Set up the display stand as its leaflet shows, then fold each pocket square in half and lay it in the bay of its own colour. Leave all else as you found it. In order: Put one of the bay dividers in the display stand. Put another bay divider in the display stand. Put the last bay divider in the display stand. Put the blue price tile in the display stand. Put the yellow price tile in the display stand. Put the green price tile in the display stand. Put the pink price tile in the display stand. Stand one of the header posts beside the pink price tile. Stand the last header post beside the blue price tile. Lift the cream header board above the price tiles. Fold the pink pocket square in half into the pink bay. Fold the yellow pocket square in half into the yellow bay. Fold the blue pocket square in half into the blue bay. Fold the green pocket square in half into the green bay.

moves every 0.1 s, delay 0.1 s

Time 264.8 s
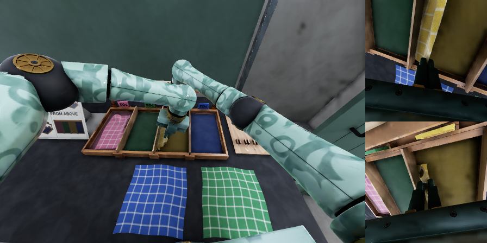C547 R484609370468595502595532495008e544558311 L482609329468595501595532495002e441528297 E492547

R510508499500500498500 L509507499501500499500
R510508499 L509507499501500498500
R509507499500500499500 L509507499500500498500
R508507499500500499500 L509508499500500498500
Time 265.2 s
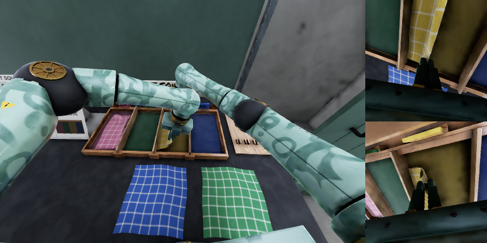C547 R488612370470596502595530495008e548560311 L486613329470595502595530495002e444531297 E492547

R508508499500500498500 L509508499
R509508500 L509508499500500499500
R509508500500500498500 L508508499500500498500
R508508499 L508508499500500498500
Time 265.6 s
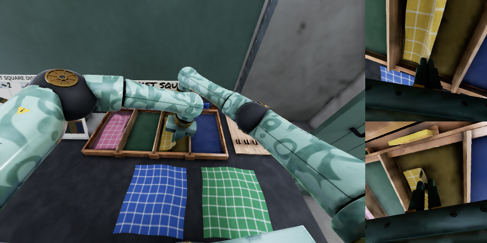C547 R491616369472596502596528495008e550562311 L489616328472596502596528495002e447534297 E492547

R508508499500500498500 L508508499500500498500
R508508499500500498500 L508509499500500498500
R508509499500500498500 L508508499500500498500
R507508499500500498500 L507507499500500498500
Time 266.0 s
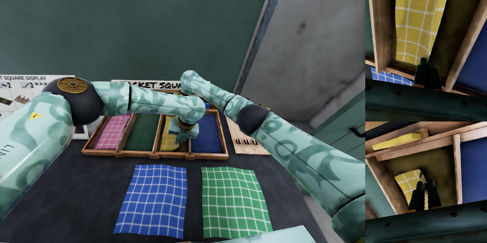C547 R495619369475597502597525495008e552564310 L493620328475597501597525495002e449538297 E492547

R506506500500500498500 L506507499500500498500
R505505500 L505505499
R504504499 L505504499
R504502499
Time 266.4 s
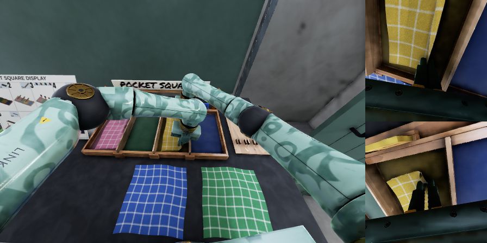C547 R498623369478597501597522495008e552565310 L496623328477597501597523495002e450541297 E492547

L502501499
R500500500
hold
hold
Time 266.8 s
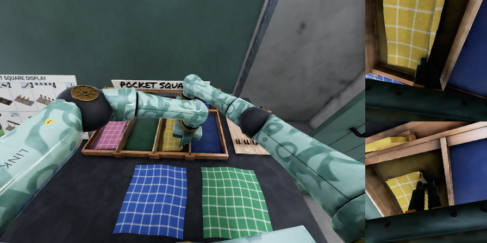C547 R499624369478597501597522495008e553566310 L497624328477597501597523495002e451541297 E492547

hold
R500497499 L500498500
R500496499500500500513 L500496500500500500519
R500497500
R500498500 L500498499
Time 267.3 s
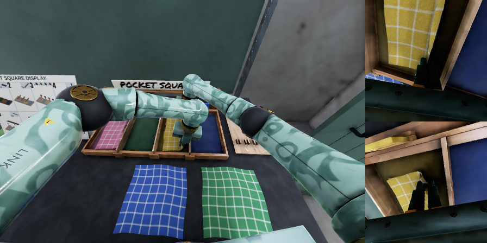C547 R499623369478597501597523495016e553566310 L497624328477597501597523495013e451541297 E492547

R500498499
R500497499 L500498499
R501496499 L500495499
R502493499 L501492500
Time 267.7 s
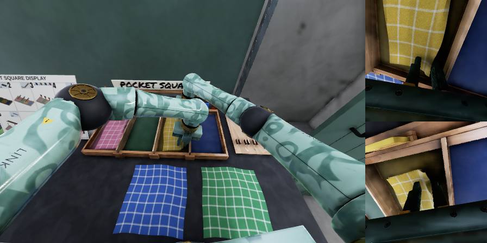C547 R499623369478597501597522495021e553565310 L497623328477597501597523495021e451541297 E492547

R503490500 L502490500
R503487500 L503488499
R503486499 L504486499
R503483499 L504484499
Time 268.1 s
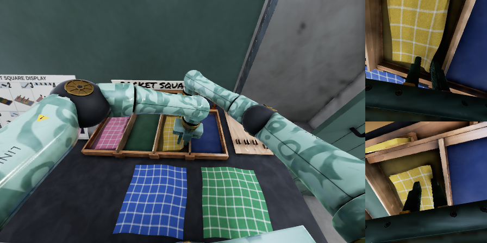C547 R500619369478597501597522495021e555564310 L498620328477597501597523495021e451538297 E492547

R503478499500500497500 L502478499500500498500
R502473499500500495500 L501473499500500495500
R500472497499500494500 L500472497499500494500
R500474495499500494509 L499474495499500494509
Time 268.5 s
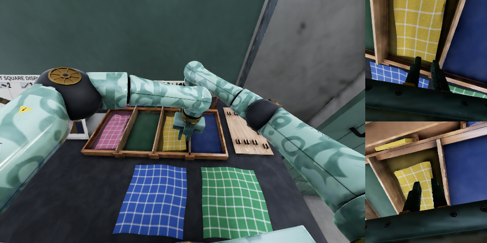C547 R501609369481598501598519495021e556560312 L499610328481598501598519495021e449532297 E492547

R499478491500500494500 L499478491499500494500
R496482487500500495510 L497482487500500495510
R494487483500500496500 L494487482500500497500
R493491479500500497510 L493491479500500498510
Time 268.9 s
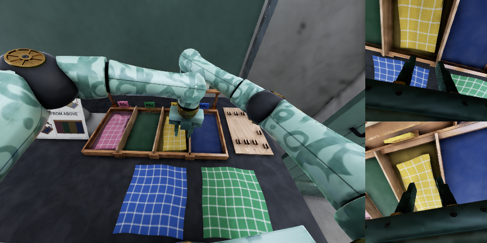C547 R500600366489599501599511495041e555554313 L498600324490599501599510495040e441526296 E492547

R492495475 L492495476499499498500
R491498473499500498500 L491497473499499498500
R490499471499499498500 L490498472499500498500
R490499471500499498500 L490499471500500498500
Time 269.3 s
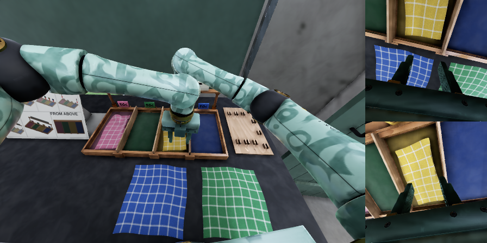C547 R497597357493600501600508495051e558554313 L496598316493600501600507496050e433521295 E492547

R490499471500500498500 L491499471500499498500
R490499471499500498500 L490499471499499498500
R490499471499499498500 L489499471499500498500
R489499471500499498500 L490499471499500498500
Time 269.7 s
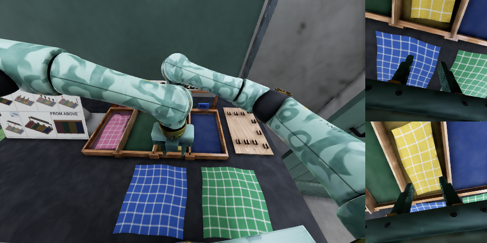C547 R493597343497600501600503496051e559553313 L491597302497600501600503496050e426518293 E492547

R490499471500500498500 L491499471
R491499473499500498500 L491499473500499498500
R495499484 L494499483
R498500495 L498499495499500500500
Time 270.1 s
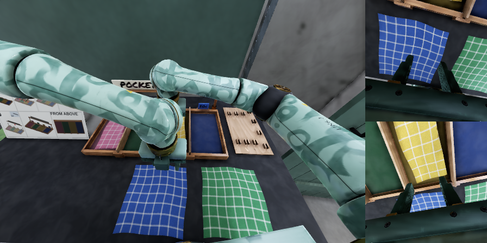C547 R488597330500600500600500497051e558551314 L487597289500600501600500497050e420515291 E492547

hold
hold
B499500500
B494504500
